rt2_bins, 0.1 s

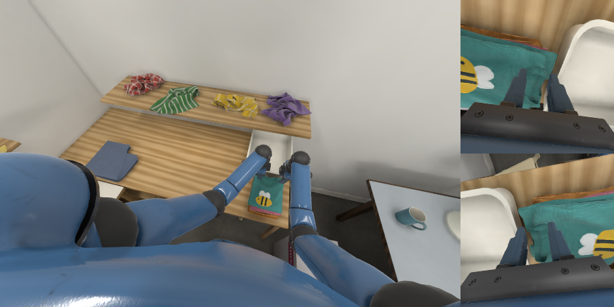R 550 -171 917, 6 9 -99, -100 -3 -6, 36. L 547 -48 918, 6 -9 -99, 100 3 6, 36. Base. Camera 101 17 1716, 56 14 -82, 24 -97 0

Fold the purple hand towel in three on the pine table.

0 126 128 137 127 122 128 157 127 128 138 128 123 128 158 128 128 128
